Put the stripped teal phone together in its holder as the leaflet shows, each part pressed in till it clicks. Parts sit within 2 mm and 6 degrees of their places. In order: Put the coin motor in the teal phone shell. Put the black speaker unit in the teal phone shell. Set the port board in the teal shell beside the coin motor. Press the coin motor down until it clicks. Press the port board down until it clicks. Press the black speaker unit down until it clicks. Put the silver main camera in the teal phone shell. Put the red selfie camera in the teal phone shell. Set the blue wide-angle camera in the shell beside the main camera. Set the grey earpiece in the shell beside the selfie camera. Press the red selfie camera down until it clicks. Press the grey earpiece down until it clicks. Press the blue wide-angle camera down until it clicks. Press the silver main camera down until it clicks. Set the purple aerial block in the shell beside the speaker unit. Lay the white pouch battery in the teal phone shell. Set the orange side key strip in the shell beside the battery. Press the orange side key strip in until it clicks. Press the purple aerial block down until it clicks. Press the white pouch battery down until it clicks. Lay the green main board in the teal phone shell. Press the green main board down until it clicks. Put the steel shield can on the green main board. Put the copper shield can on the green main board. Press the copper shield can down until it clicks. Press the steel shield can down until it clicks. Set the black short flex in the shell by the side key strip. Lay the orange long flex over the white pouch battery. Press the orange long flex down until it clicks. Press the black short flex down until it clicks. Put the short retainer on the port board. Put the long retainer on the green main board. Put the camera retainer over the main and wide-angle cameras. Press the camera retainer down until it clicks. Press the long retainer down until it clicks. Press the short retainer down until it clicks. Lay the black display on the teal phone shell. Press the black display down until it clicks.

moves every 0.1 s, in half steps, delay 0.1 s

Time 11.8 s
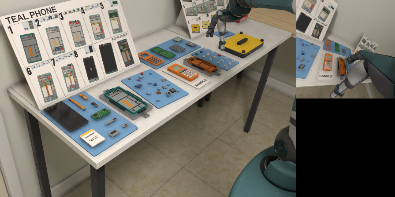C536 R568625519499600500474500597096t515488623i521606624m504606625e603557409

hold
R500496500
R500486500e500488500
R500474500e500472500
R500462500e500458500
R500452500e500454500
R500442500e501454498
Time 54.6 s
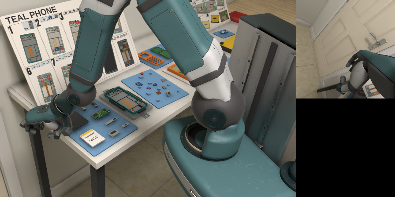C536 R429665424491598518402488516020t516521607i517570608m506543574e492535403

R549506610508518494500
R556506608507520495500
R563504606507520495500
R567504601508520494500
R569504598508518494500
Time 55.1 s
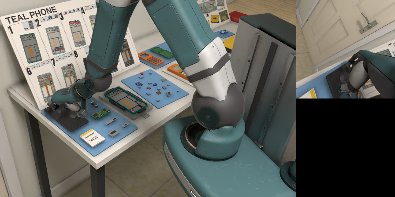C536 R442667451498597525406491531019t517523606i517571607m506543574e497535415

R573504596508520494500
R578504595505520494500
R581504590505520494500
R584504587506520492500
R587504587506518492500
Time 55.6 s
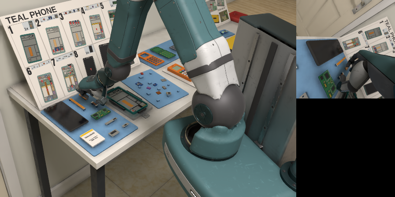C536 R460668473508596528412493546019t517523606i517571607m506543574e505536425

R585504588504518493500
R581504590504518493500
R576504593504518493500
R572502598502518494500
R571502600502516494500
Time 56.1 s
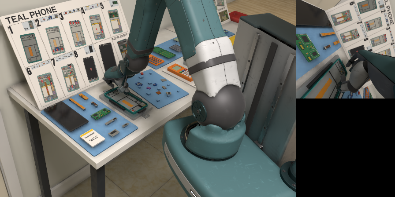C536 R480669495518594529420497560019t517523606i517571607m506543574e514538434

R567502599502514494500
R563506593502512494500
R556508583502510494500
R541518554503508497500
R523524529
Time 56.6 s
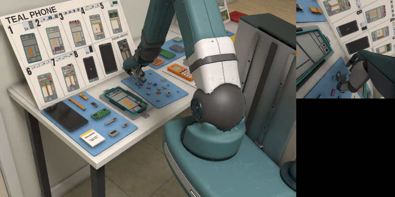C536 R496670518526592528428500569019t517523606i517571607m506543574e521544444

R510520510
hold
hold
hold
R497512497
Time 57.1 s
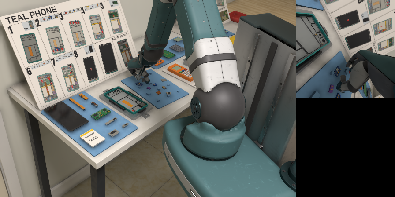C536 R499674522527592528429500571019t517523606i517571607m506543574e521547448

R497524495
R497526495
R498522496
R498516499
R500512500
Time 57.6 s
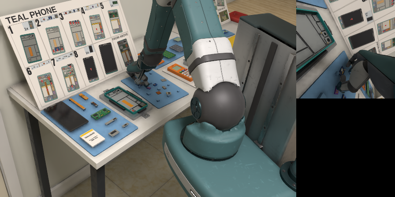C536 R499678521527592528429500570019t517523606i517571607m506543574e520550450

hold
hold
Rt500504500i500496501
hold
Rt500504500i500495500
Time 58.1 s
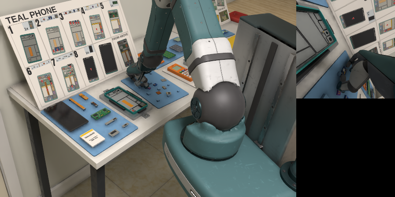C536 R499679521527592528429499570016t517525606i517570608m506543574e520551451

Ri501495500
R503504497498500499500t501502500i501495500
Ri501495500
Rt500498500i500499500
Rt499501499i500497499m500500498
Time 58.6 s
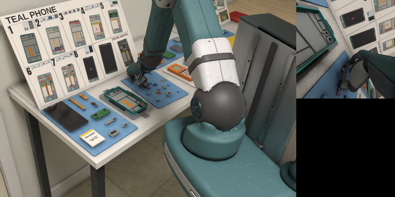C536 R499679521527592528429500570012t518528607i518566608m506543574e520551450

R501504498i501496498m500500497
R501502498t500503499i501495499m500500497
R501500498m500500497
R501498498m500500497
Rm500500497
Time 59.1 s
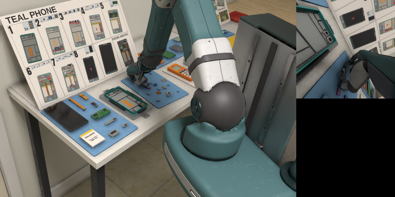C536 R499679521527592528429500570012t517527607i518565608m506544571e520551450

R501496498i500496498m500500497
R500492500t500502499i500497499m500500497
R500484500m500500499
R500476500
R500466500
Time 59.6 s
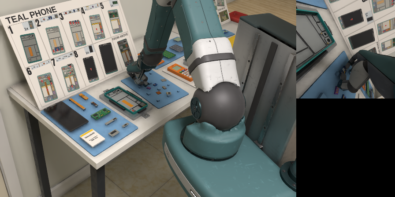C536 R499677521527592528429500570012t517527607i517565608m506544567e520550449

R500456500
R500444500
R500440500
R502458501
hold
